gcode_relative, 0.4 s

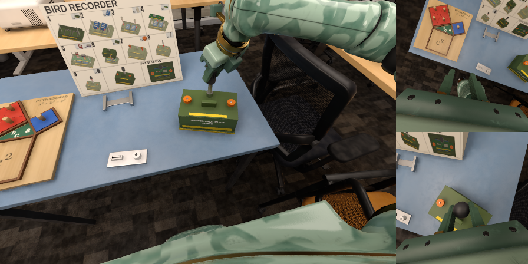R 553 -148 162, 36 18 -92, 44 -90 0, 31. L 365 333 357, 34 6 -94, 13 -99 -2, 34. Base. Camera 171 -16 471, 53 -13 -84, -23 -97 0

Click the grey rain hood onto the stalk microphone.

T1 G91 G1 X-0.9 Y0.2 Z-8.9 A0.0 B0.0 C0.0 S18.8
